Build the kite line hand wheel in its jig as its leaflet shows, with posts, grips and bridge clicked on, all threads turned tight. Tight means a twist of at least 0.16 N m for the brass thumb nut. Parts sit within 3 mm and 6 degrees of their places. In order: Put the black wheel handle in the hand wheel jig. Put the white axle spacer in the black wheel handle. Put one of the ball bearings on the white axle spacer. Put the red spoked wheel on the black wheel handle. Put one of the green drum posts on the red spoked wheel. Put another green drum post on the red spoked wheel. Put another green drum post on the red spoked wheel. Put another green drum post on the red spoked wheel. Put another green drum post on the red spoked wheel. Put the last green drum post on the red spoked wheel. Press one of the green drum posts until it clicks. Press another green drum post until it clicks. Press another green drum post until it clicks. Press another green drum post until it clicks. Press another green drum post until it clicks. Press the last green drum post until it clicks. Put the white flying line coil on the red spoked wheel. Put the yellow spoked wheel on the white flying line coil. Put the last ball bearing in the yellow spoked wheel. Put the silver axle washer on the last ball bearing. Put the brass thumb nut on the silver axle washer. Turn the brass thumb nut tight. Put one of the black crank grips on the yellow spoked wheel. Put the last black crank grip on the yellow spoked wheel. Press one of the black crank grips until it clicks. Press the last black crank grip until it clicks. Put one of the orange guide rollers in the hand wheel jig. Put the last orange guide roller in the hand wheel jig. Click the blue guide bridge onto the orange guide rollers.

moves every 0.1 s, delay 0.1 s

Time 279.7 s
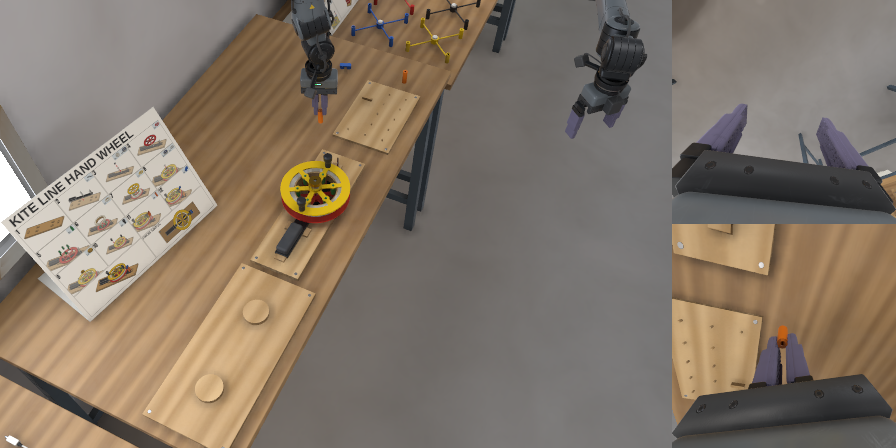C553 R489802571501600499400501505012e481656569 L650766517500600500594500534094e669724605

R500480500e500480500 L500480500e500479500
R500480501e500480500 L500479500e500479500
R500479499e500479500 L500479500e500479500
R500479500e500479500 L500479500e500479500
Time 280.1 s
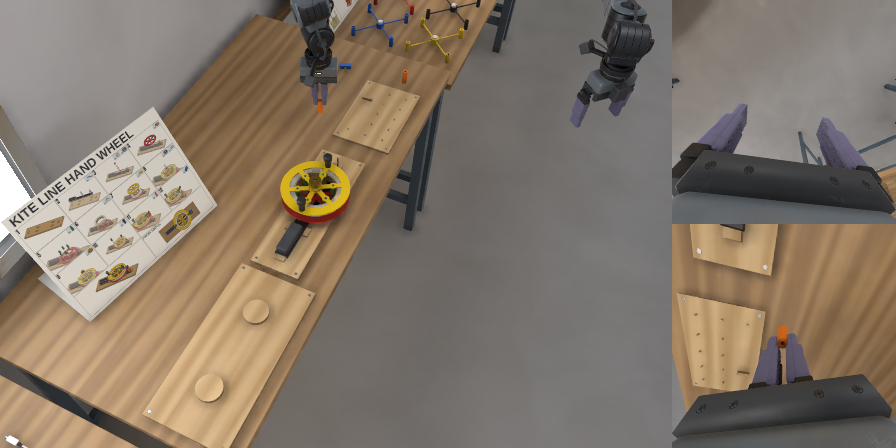C553 R490793571501600499400501505012e481647569 L650757517500600500594500534094e669715605

R500480500e500480500 L500480500e500479500
R500481500e500481500 L500481500e500479500
R500484500e500484501 L500484500e500480501
R500489500e500489502 L500489500e500484501
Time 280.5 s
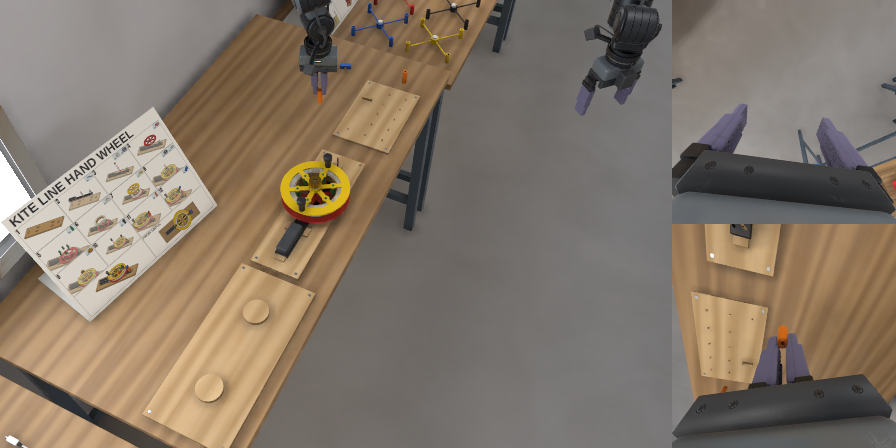C553 R489784571501600499400501505012e481638569 L650748517500600500594500534094e669706605

hold
hold
hold
hold
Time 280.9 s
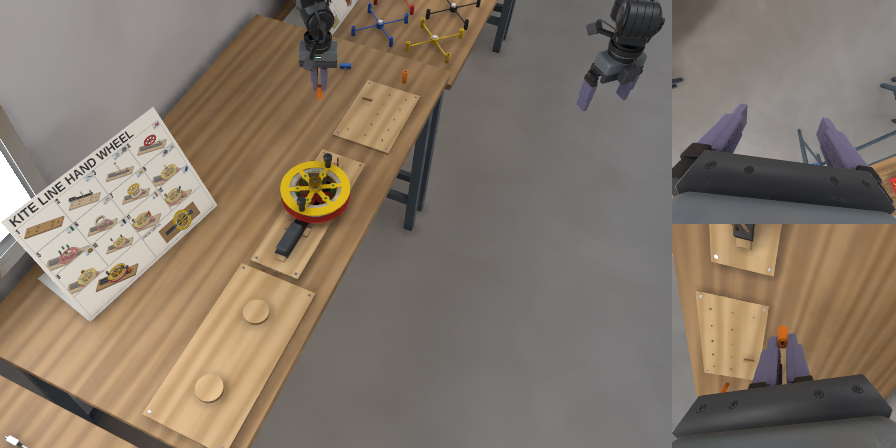C553 R490783571501600499400501505012e481637570 L650746517500600500594500534094e669704605

hold
R502504487500497500500
R505508472500495500500
R508512459500494500500
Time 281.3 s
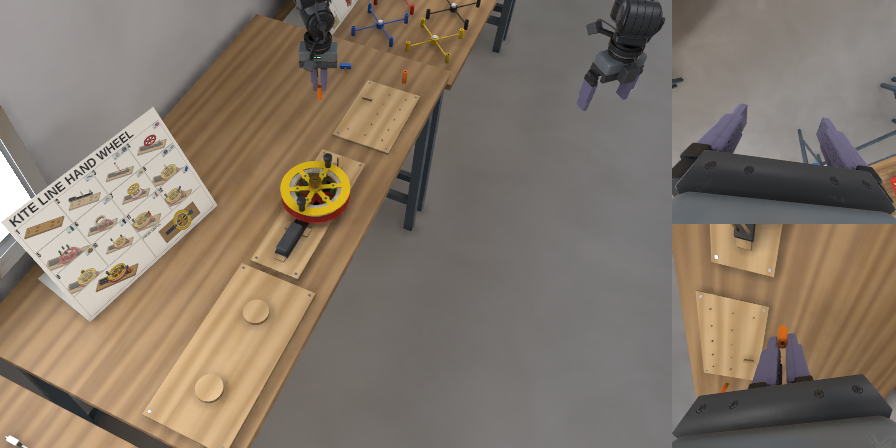C553 R490784567501600499400501502012e482639570 L650746517500600500594500534094e669704605

R508515452500492500500
R508515449500491500500
R509514451500491500500
R508513457500493501500
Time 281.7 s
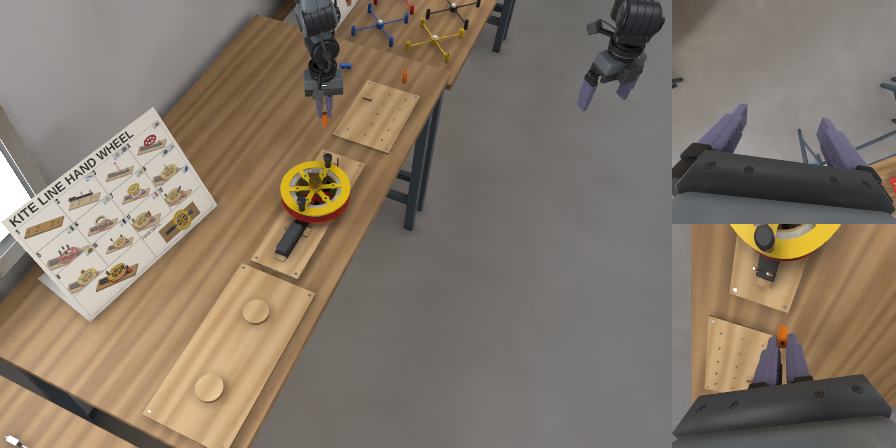C553 R494790546501600499401501490012e485650568 L650746517500600500594500534094e669704605

R506510466500495500500
R503507482500497500500
R500504495
hold
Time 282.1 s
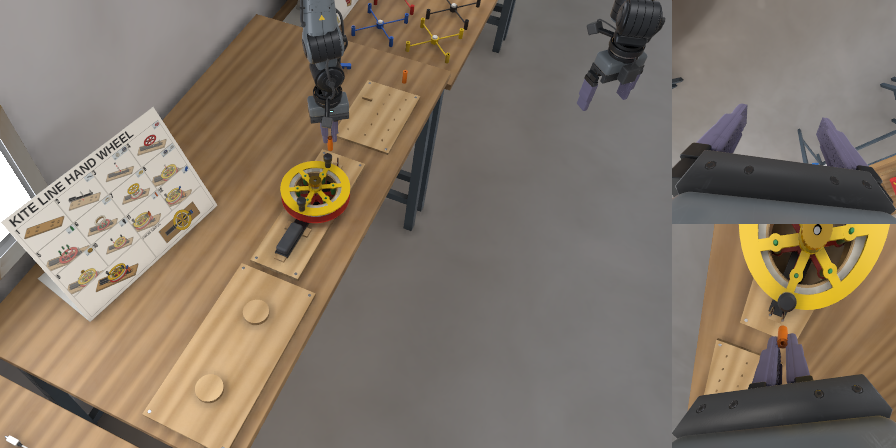C553 R496794534501600500401501483012e488657566 L650746517500600500594500534094e669704605

R500500500
hold
hold
R500502496
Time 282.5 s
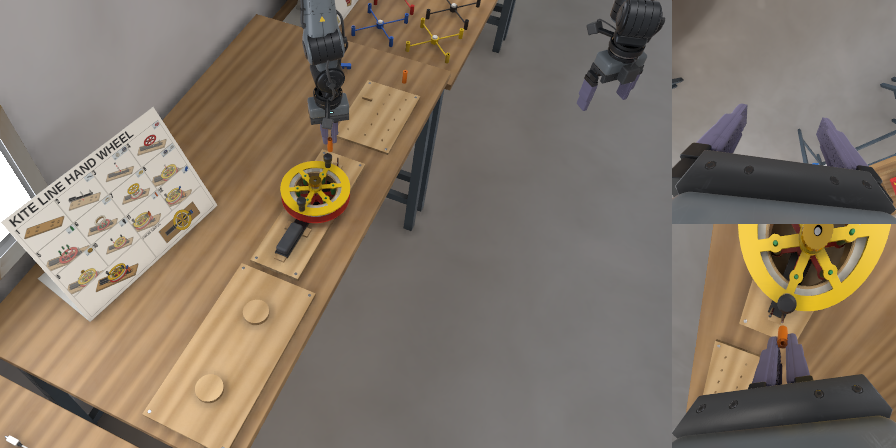C553 R496795534501600499401501483012e488657566 L650746517500600500594500534094e669704605

R501504493
R501504494
R500504497
R500505500
